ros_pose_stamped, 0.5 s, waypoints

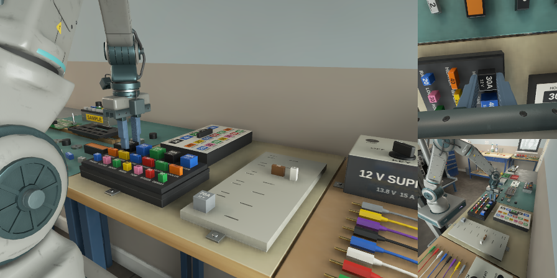R 450 266 58, 0 0 -100, 100 1 0, 27. Base. Camera -12 -294 275, 79 54 -29, 57 -82 0
pose: {position: {x: 0.4498, y: 0.2663, z: 0.0582}, orientation: {x: 0.704, y: 0.710, z: 0.001, w: 0.002}}
gripper: {position: 0.0267}
base: {forward: 0.0000, left: 0.0000, turn_left: 0.000}

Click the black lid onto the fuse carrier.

pose: {position: {x: 0.4499, y: 0.2664, z: 0.0591}, orientation: {x: 0.706, y: 0.708, z: -0.001, w: 0.000}}
gripper: {position: 0.0417}
base: {forward: -0.0003, left: 0.0000, turn_left: 0.000}
